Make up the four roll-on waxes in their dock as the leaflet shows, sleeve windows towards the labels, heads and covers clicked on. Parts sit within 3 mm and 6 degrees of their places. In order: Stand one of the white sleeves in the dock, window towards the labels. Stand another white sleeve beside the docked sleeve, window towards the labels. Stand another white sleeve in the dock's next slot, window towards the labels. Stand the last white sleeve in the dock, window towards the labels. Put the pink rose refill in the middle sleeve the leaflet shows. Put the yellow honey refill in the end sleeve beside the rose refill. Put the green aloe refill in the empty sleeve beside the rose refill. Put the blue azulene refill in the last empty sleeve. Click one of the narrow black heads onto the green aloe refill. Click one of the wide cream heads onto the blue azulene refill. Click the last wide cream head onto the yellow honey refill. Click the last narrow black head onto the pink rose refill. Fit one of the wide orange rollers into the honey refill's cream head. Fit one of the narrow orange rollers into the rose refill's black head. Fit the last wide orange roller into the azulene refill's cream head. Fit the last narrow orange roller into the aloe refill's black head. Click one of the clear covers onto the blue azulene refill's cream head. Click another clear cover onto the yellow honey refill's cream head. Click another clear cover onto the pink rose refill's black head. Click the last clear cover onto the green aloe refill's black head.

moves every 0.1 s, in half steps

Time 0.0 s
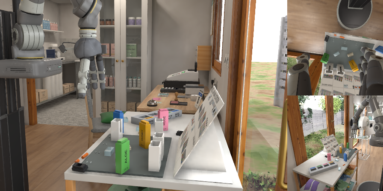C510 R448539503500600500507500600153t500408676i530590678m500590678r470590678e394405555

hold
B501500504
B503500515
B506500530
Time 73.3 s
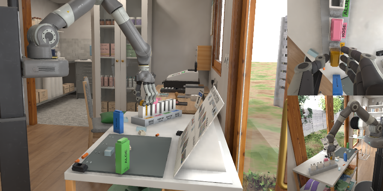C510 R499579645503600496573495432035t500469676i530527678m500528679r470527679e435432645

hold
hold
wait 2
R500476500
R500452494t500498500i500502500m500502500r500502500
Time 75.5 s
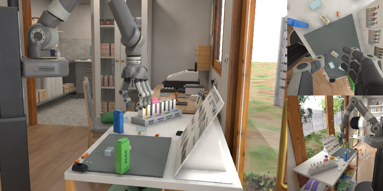C510 R487564549503600498583496444041t500467676i530531678m500531679r470531679e438416588

R486506378500494500500
R486506378500494500500e511524435
R485506376500494500500e511526435
R485508379498494499500e504528430
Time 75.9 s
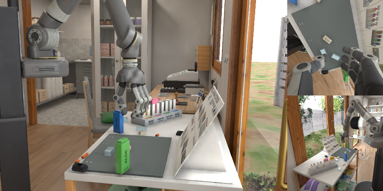C510 R484565522503600499585497448041t500467676i530531678m500531679r470531679e440421572

R485510379498496499500e503530426
R485510379500496500500
R485512379498496499500
R485516388
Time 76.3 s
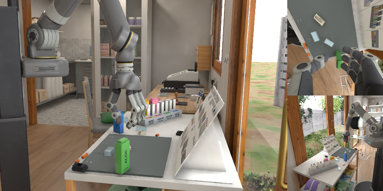C510 R481568495503600499587497451041t500467676i530531678m500531679r470531679e440429555

R489518414
R494518445
R497512476
hold
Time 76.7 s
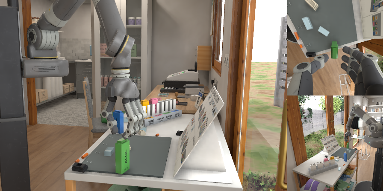C510 R479571482503600499587497451041t500467676i530531678m500531679r470531679e441436547

hold
R500498500500498500500
R501500498
hold
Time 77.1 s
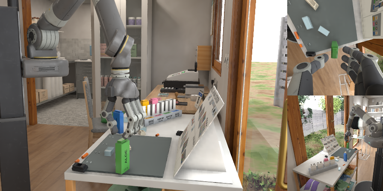C510 R479571482503600499588496452041t500467676i530531678m500531679r470531679e440436547

R499504502
R500520503
R502540501
R502548501499500502500
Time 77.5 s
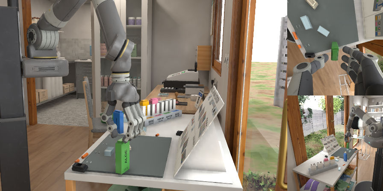C510 R479576482503600499588497452041t500467676i530531678m500531679r470531679e442439545

R502544504
R502526504
hold
hold
